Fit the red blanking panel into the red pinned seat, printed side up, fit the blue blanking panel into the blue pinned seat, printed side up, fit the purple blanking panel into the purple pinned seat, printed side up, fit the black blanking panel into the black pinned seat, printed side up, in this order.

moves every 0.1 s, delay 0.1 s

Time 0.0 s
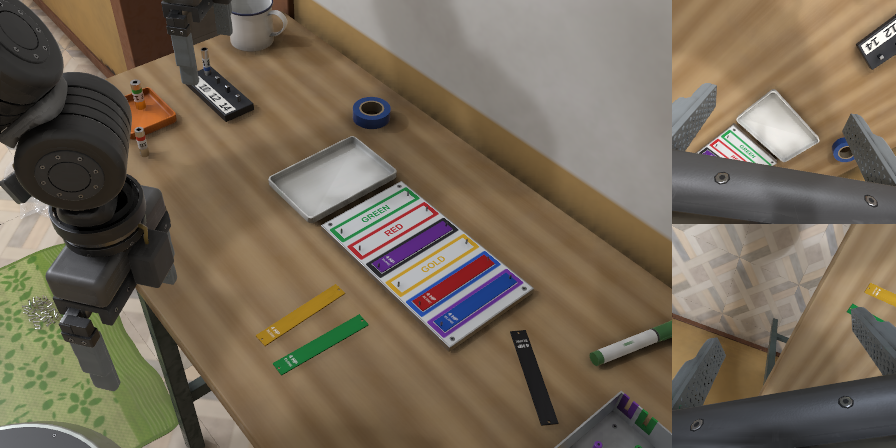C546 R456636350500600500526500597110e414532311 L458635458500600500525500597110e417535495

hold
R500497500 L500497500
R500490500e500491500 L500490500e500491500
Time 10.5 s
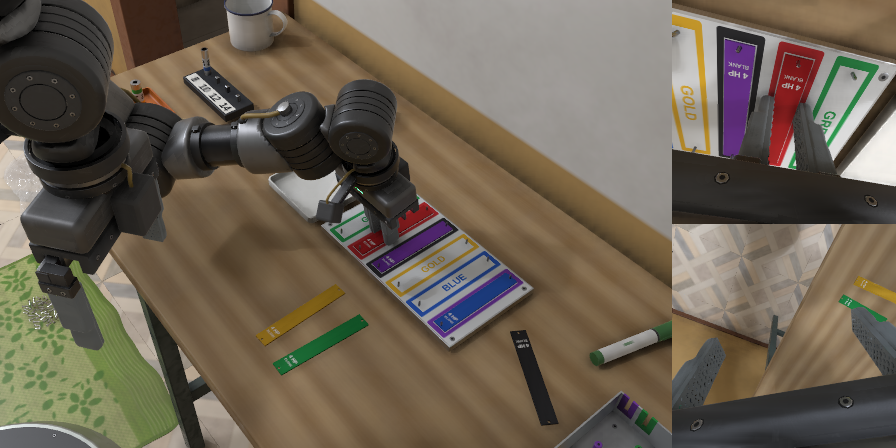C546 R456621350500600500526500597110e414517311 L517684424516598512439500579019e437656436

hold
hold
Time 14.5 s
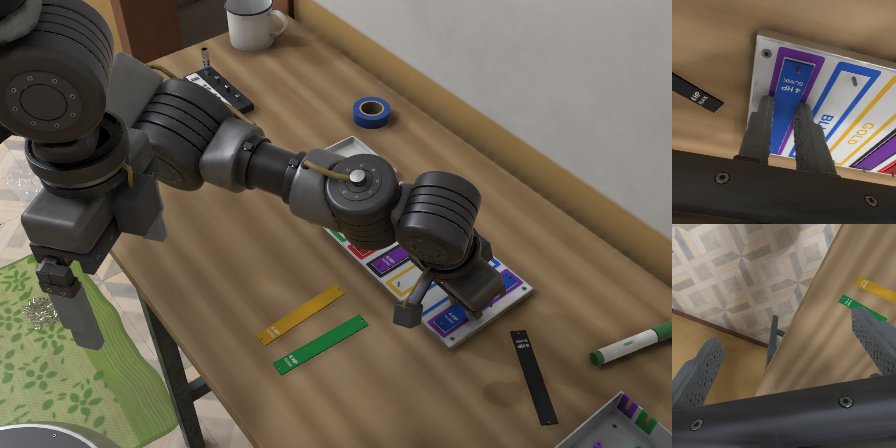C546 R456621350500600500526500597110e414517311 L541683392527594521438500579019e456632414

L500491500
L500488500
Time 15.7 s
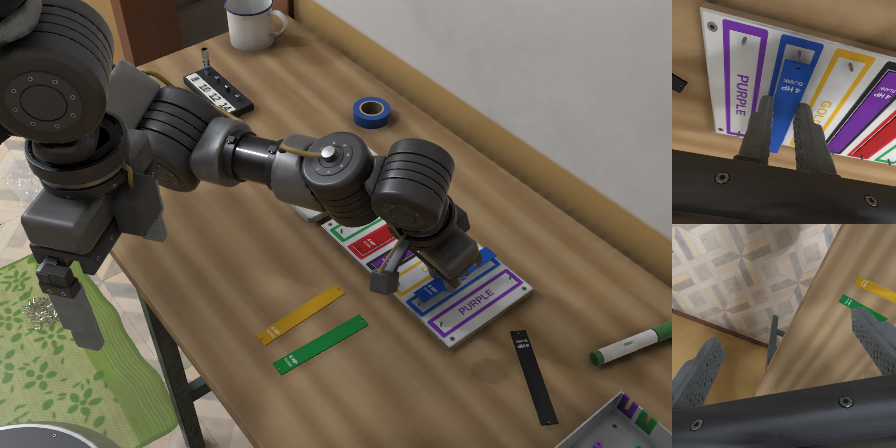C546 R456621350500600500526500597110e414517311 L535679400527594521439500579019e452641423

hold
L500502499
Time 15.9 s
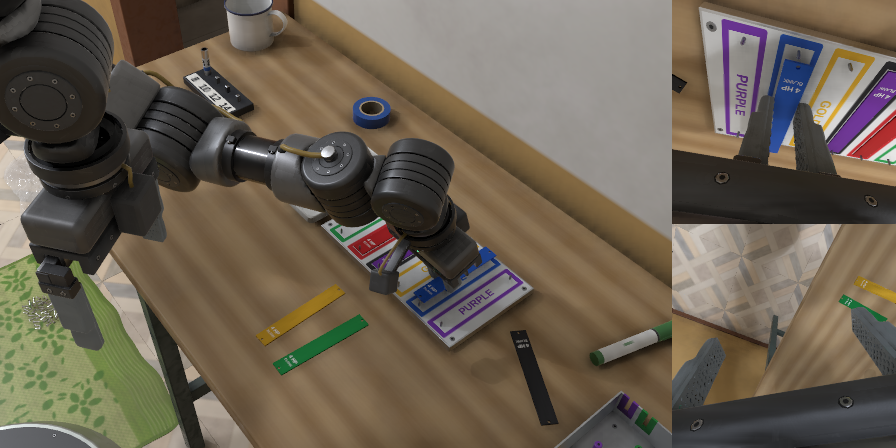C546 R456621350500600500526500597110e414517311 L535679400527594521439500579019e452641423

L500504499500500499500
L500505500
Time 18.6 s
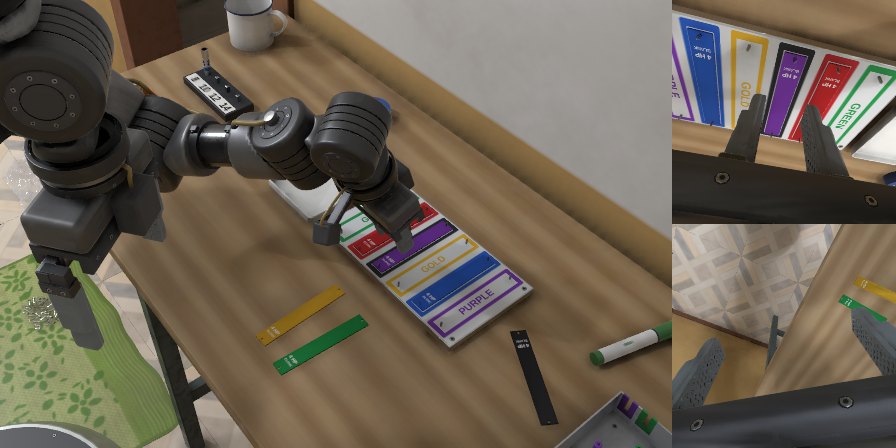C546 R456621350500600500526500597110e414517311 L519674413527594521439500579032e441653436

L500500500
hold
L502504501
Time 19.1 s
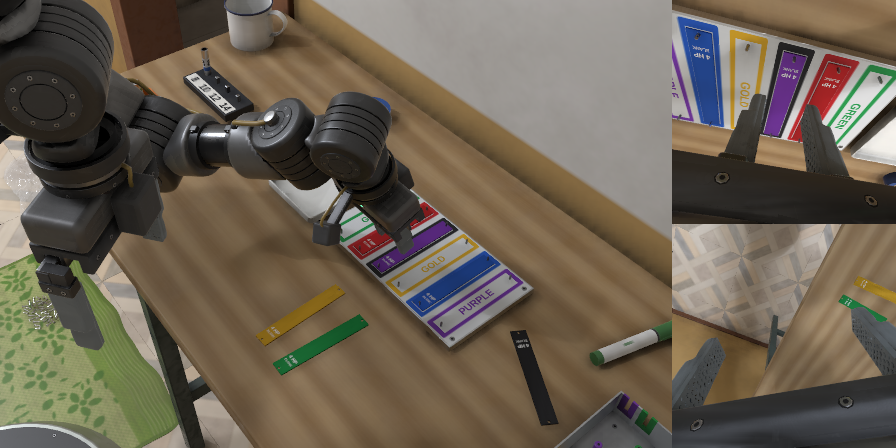C546 R456621350500600500526500597110e414517311 L520675414527594521439500579032e441653436

L508516506
L505515504
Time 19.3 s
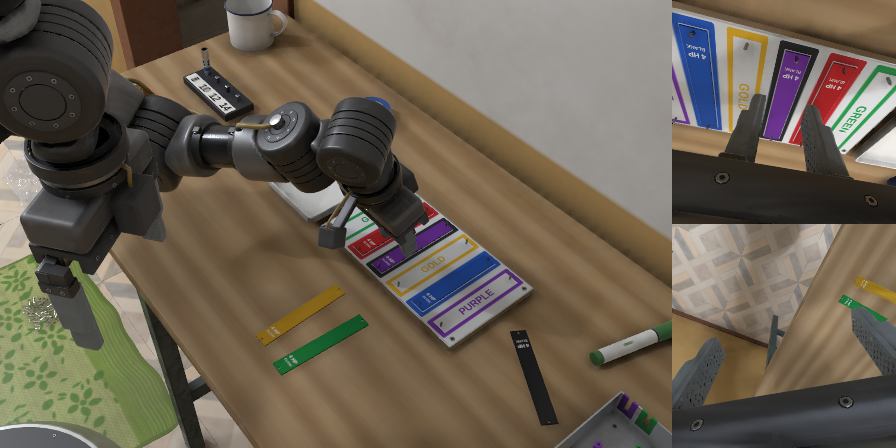C546 R456621350500600500526500597110e414517311 L521678415527594521439500579032e441653436

L502512502
L500507500
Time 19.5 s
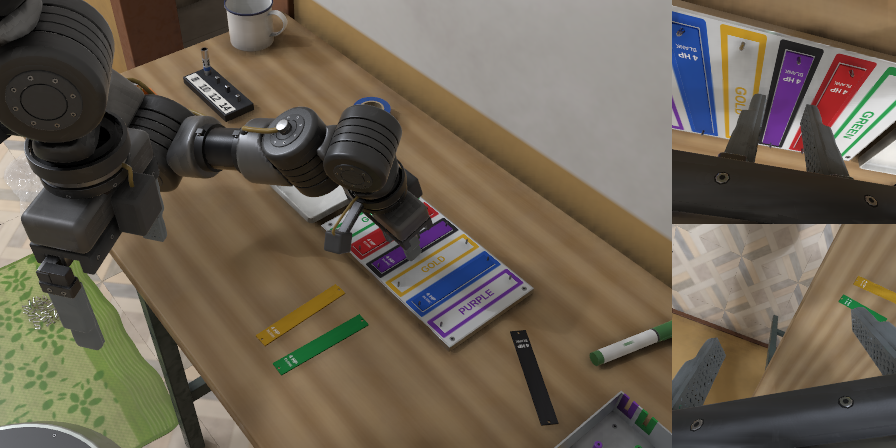C546 R456621350500600500526500597110e414517311 L523681416527594521439500579032e441653436

L500504500
L500502500
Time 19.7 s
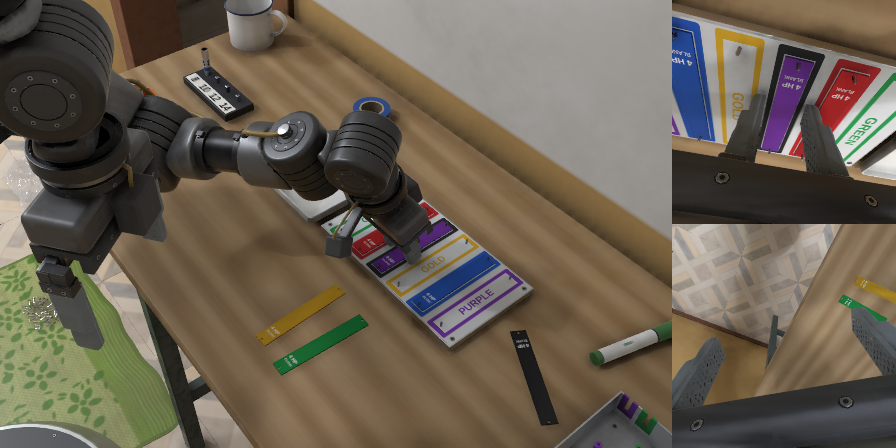C546 R456621350500600500526500597110e414517311 L523683416527594521439500579032e441654436

L500501500
L500501500500500500468
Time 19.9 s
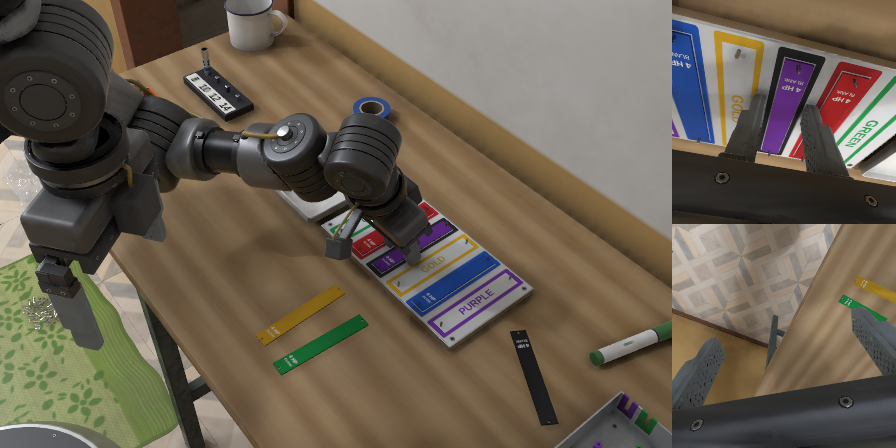C546 R456621350500600500526500597110e414517311 L523683416527594521439500579032e440654436

hold
hold
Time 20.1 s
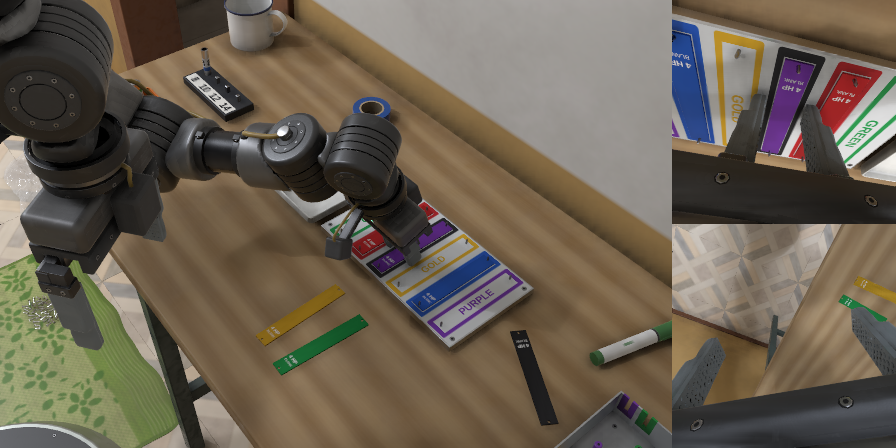C546 R455621350500600500526500597110e414517311 L523683416527594521439500579025e440654436

hold
L500500500
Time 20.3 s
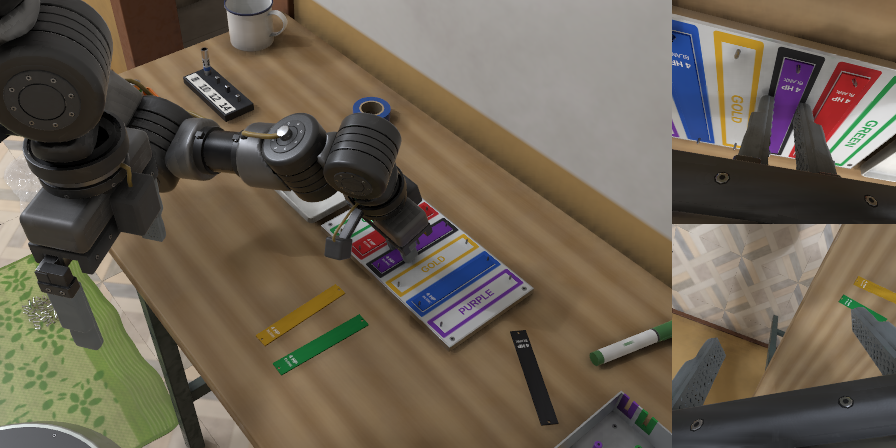C546 R455621350500600500526500597110e414517311 L523683416527594521439500579019e440654436

L500498500
L500496500
L500493500
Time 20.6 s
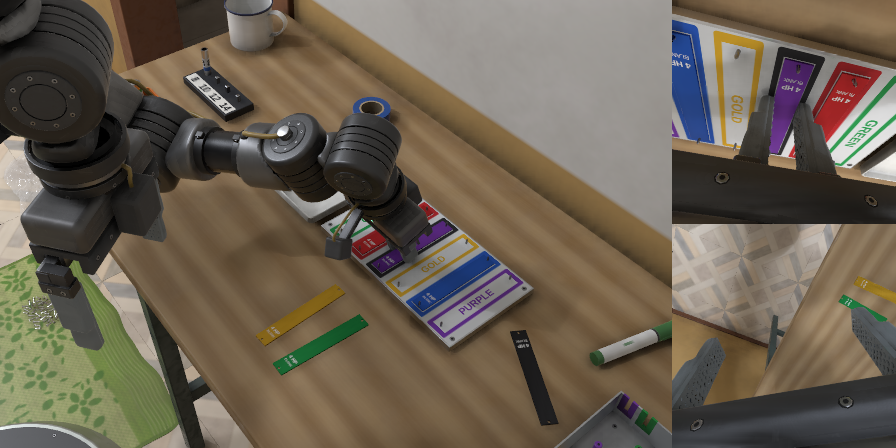C546 R456621350500600500526500597110e414517311 L523683416527594521439500579019e440654436

L500492500
L500489500
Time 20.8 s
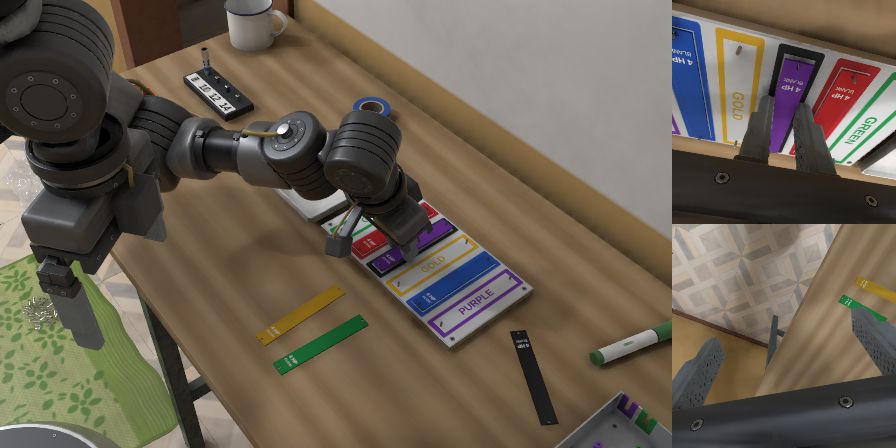C546 R456621350500600500526500597110e414517311 L523682416527594521439500579019e441654436

L501488498
L506488491
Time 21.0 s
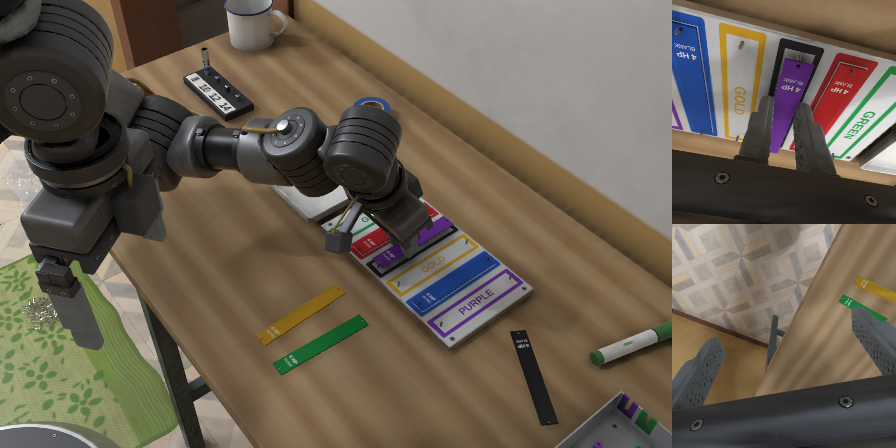C546 R456621350500600500526500597110e414517311 L523680416527594521439500579019e441653436

L513490482
L523493470
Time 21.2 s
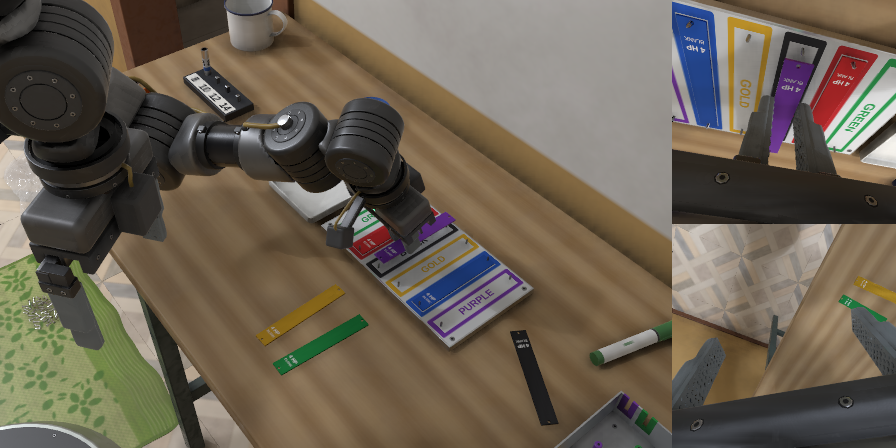C546 R456621350500600500526500597110e414517311 L524678415527594521439500579019e443652435

L529497461
L532501458
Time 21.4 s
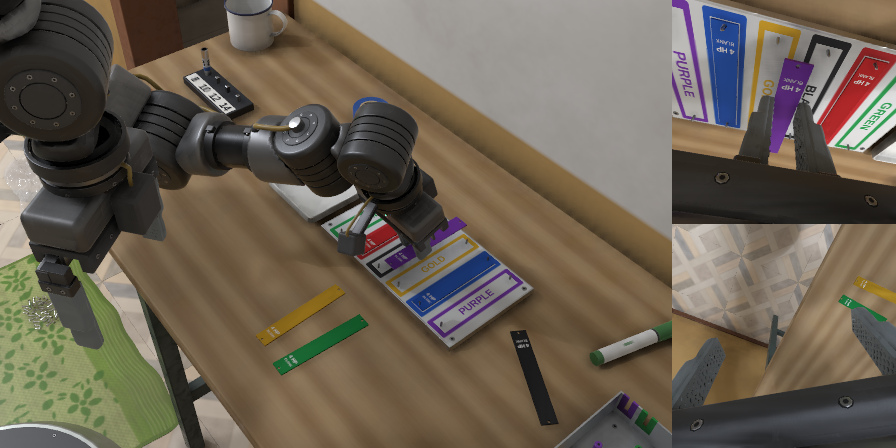C546 R455621350500600500526500597110e414517311 L528676410527594521439500579019e447648431

L530504462
L522506471
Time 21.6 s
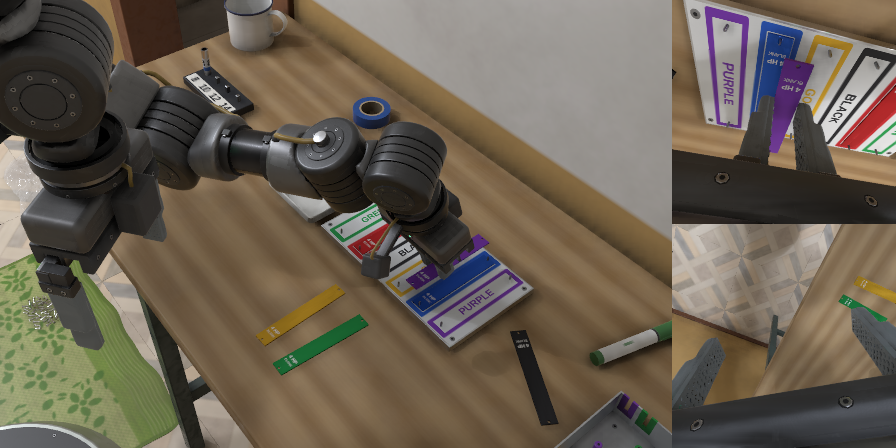C546 R456621350500600500526500597110e414517311 L534676401527594522439499579019e452641424

L514507481
L506506491
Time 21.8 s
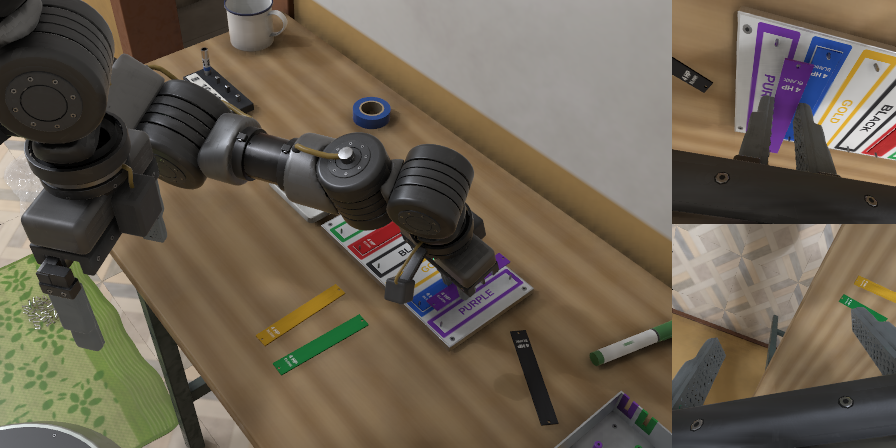C546 R456621350500600500526500597110e414517311 L539678395527594522438499579019e455634418

L502502497
hold
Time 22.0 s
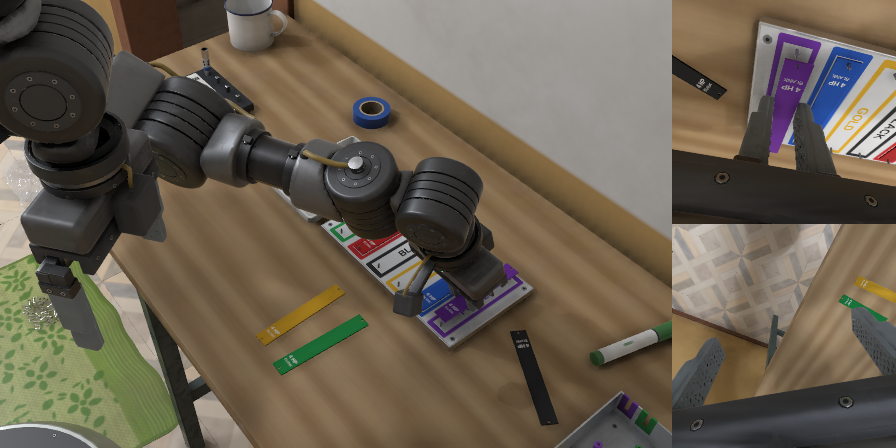C546 R456621350500600500526500597110e414517311 L541679392527594521439500579019e456632415

hold
L500500500
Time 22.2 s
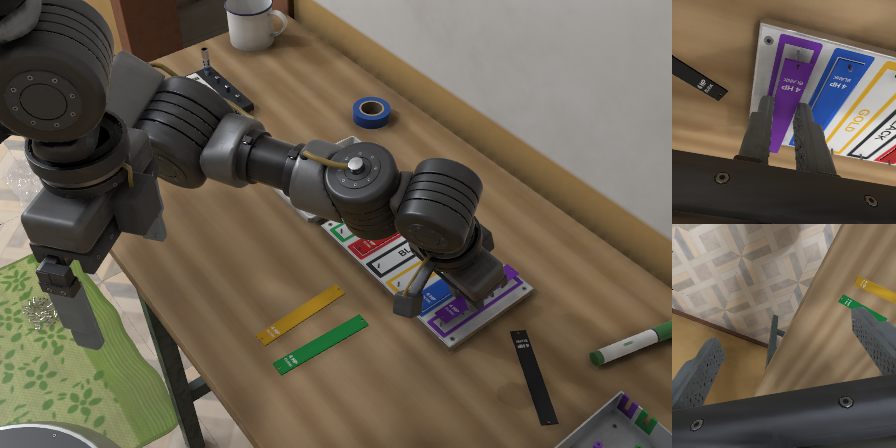C546 R456621350500600500526500597110e414517311 L541679392527594521439500579019e456632415

hold
L500502500
L500504500
L500505500
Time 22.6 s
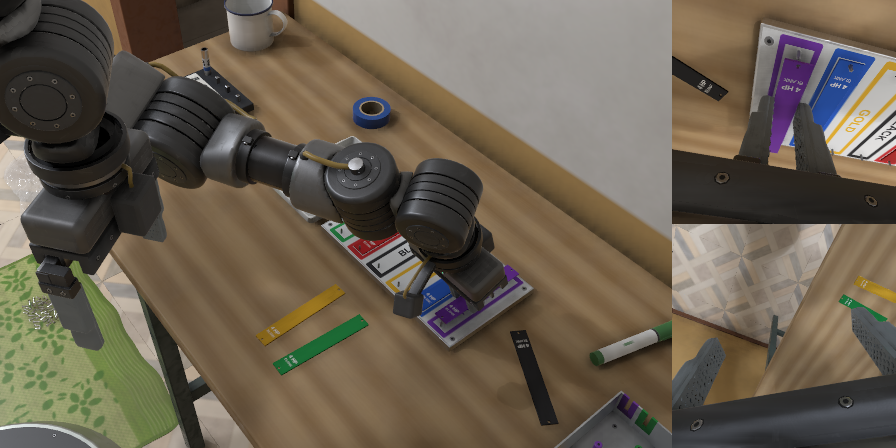C546 R456621350500600500526500597110e414517311 L541679392527594521439500579019e456632415

L500505500
L500505500
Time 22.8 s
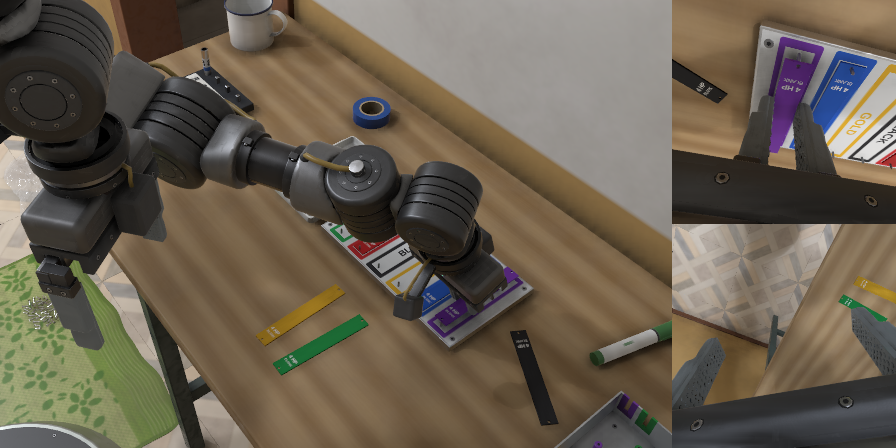C546 R456621350500600500526500597110e414517311 L541680392527594521439500579019e456632415

L500505500
L500505500
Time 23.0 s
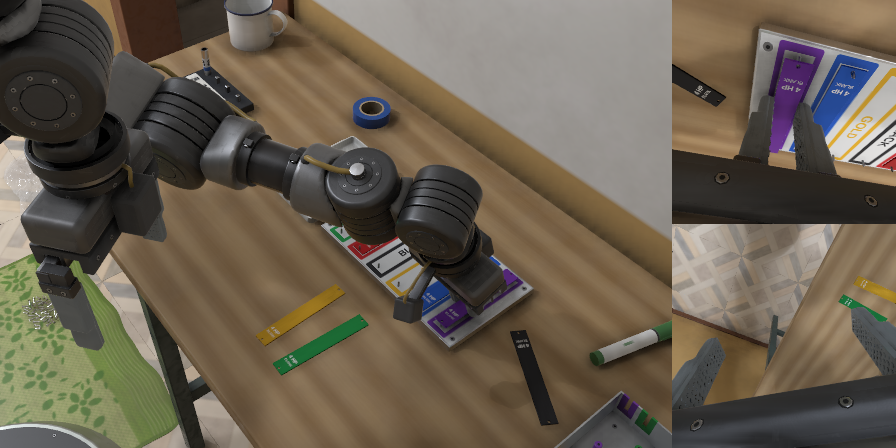C546 R456621350500600500526500597110e414517311 L541682392527594521439500579019e456632415

L500505500
L500504500
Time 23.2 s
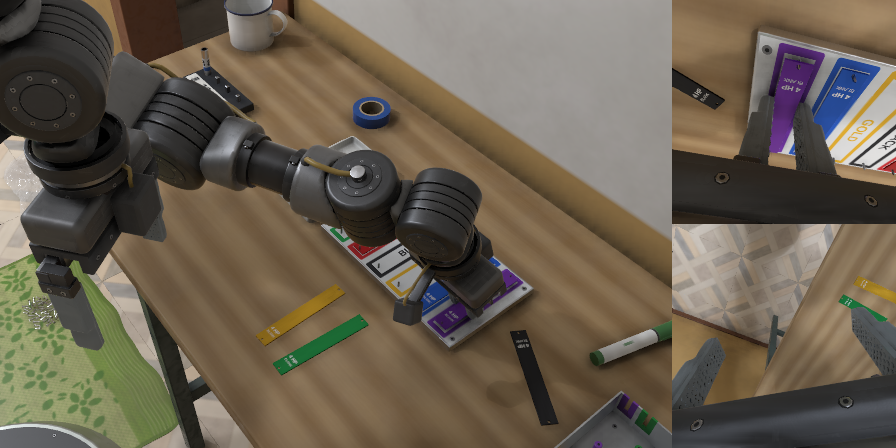C546 R456621350500600500526500597110e414517311 L541683392527594521439500579019e456632415

hold
hold
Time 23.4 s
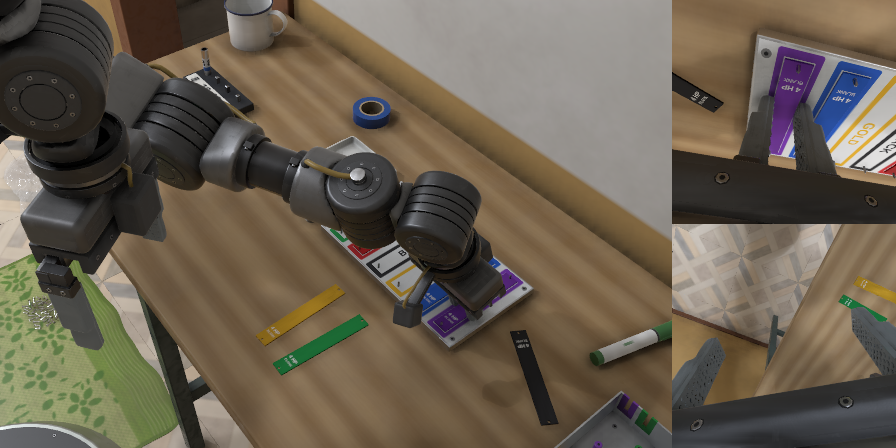C546 R456621350500600500526500597110e414517311 L541683392527594521439500579019e456632415

L500501500500500500513
hold
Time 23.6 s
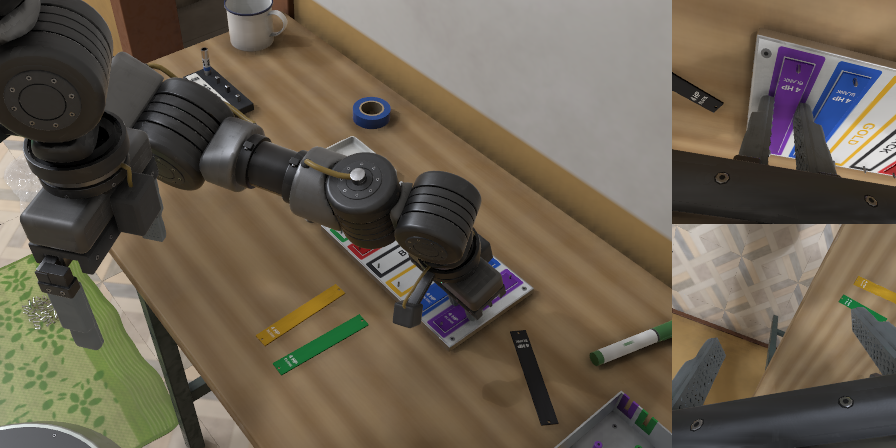C546 R455621350500600500526500597110e414517311 L541683392527594521439500579019e456632415

hold
hold
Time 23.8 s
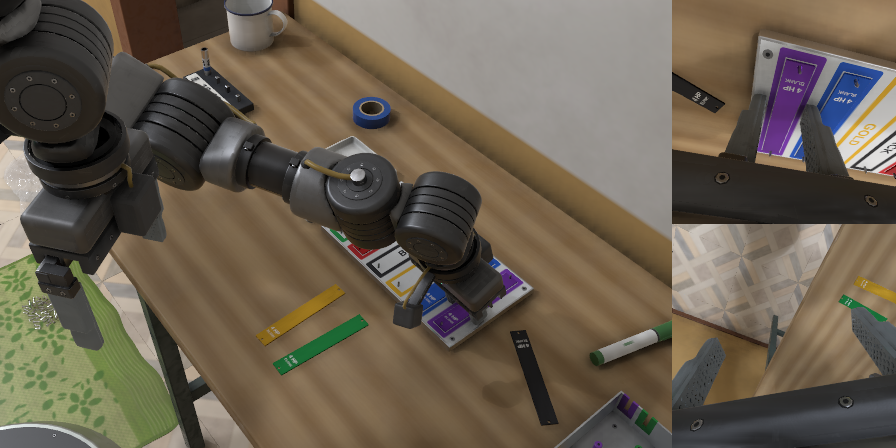C546 R456621350500600500526500597110e414517311 L541683392527594521439500579031e456632414

L500498501
L500492501
L501488499500502499534
